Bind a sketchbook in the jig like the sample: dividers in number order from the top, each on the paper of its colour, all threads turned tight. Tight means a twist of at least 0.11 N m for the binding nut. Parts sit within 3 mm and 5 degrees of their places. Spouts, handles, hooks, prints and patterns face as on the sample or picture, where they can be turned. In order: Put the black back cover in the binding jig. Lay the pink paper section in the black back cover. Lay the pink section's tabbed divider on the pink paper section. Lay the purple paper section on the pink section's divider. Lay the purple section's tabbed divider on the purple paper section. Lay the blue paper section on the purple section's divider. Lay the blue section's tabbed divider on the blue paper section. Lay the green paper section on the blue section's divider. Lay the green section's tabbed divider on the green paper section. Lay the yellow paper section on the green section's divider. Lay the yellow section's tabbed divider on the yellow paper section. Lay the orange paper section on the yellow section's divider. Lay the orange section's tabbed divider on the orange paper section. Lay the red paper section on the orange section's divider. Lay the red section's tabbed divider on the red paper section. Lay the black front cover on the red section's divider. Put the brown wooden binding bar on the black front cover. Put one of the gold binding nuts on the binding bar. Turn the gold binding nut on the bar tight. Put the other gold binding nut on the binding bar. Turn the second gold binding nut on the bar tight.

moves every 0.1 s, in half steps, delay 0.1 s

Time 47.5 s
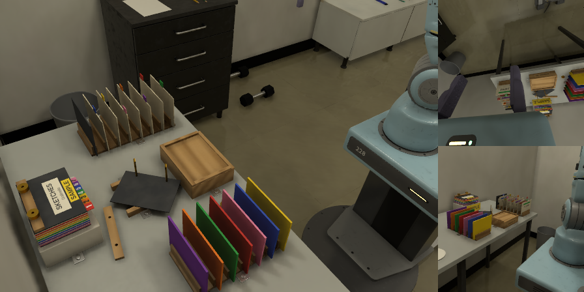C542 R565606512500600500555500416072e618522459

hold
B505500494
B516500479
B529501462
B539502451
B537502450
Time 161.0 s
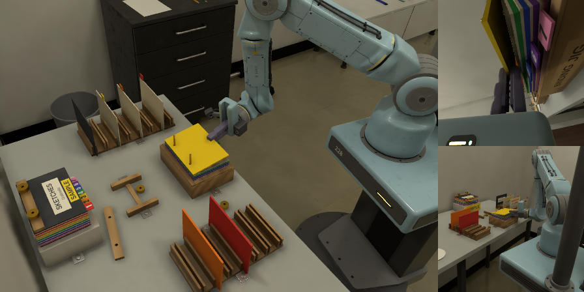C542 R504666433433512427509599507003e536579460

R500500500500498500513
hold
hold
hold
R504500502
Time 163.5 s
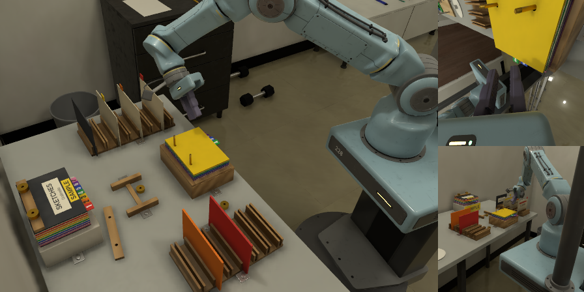C542 R492653442546571447442569542019e535576446

R460492512518438512500
R458492512516440516500
R456492514516440518500
R452490514516442520500
R446490512514442524500
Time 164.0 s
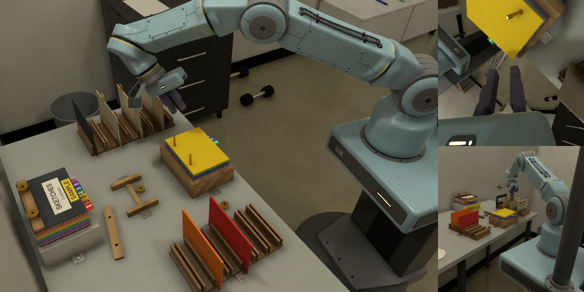C542 R480651445552585490416553511019e531585439

R442488514514444528500
R436486514516446532500
R428486512518448536500
R420486510518450540500
R414484512520456544500
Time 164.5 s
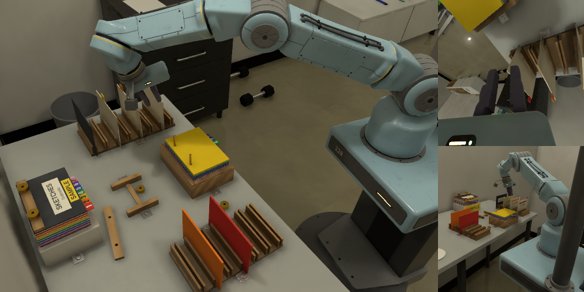C542 R462647449520595524408527471019e531584432

R408482512524460546500
R410484510526466546500
R414488508526470544500
R434506506522478536500
R458534504514488522500
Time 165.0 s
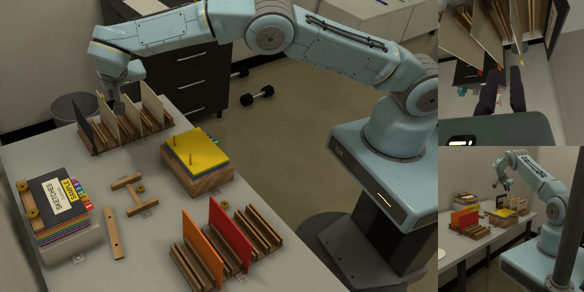C542 R439644451474585545416503446019e532583427

R480558502506496512500
R496570504502500506500
R504562504
R506542504
R506524504
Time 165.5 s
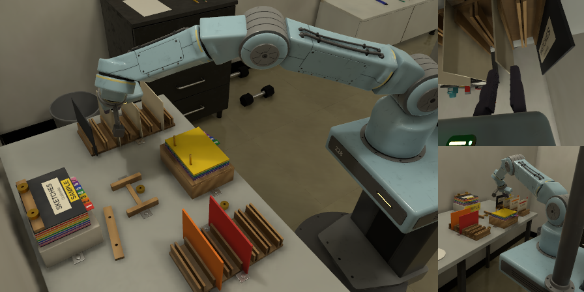C542 R437659452468582547417500445019e530590425

R504512502
R502504500
hold
R500500500
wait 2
R500500500500500500481
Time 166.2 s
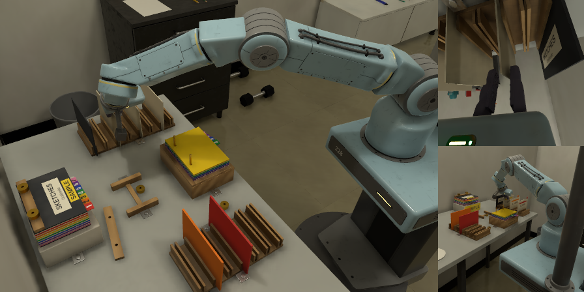C542 R438661452469582547417500445019e530590425

hold
hold
hold
hold
hold
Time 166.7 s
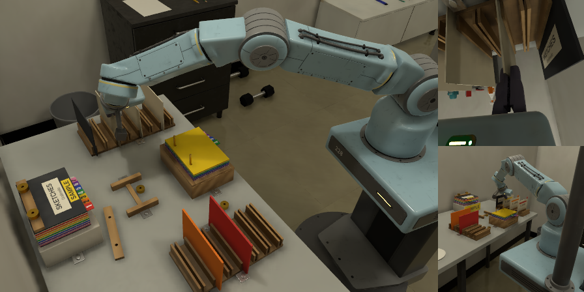C542 R438661452469582547417500445001e530590425

R500490500
R500472500
R498442500
R498410500
R500388500e518448512
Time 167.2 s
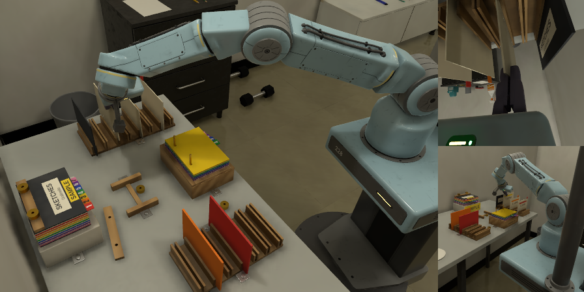C542 R437649452469582547417500445001e532584425

R504380500e520448512
R514392500496510498500
R532418498490522494500
R550446498484536490500
R566470498476550486500
